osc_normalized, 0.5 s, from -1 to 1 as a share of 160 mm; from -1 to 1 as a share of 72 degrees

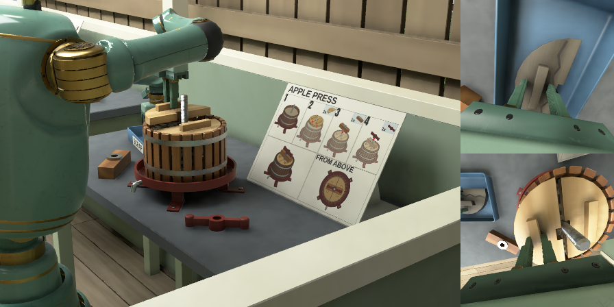R 486 62 970, -1 -1 -100, -4 -100 1, 17. L 619 329 778, 0 -1 -100, 97 -26 0, 40. Base. Camera -470 -1376 1404, 60 74 -32, 78 -63 0

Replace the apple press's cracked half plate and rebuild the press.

[0.001, -0.060, -0.022, 0.000, 0.000, 0.000, 1.00, 0.000, 0.000, 0.000, 0.000, 0.000, 0.000, 0.27, 0.000, 0.000, 0.000]
